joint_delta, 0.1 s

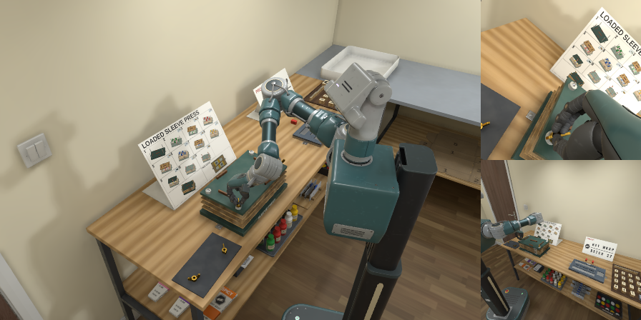R joints 98 41 -114 140 -132 93 -57, 398 -89 149, -1 1 -100, 94 -33 -1, 2, tips 15 40 121, 22 54 122, 7 60 124, -10 40 61, -21 40 55. Torso joints 710. Base. Camera 157 810 1062, 20 -76 -61, -97 -25 0

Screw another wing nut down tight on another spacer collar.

R503412510437639600732498t501502500i500502501m499496499r500500498l500501499 B500500500
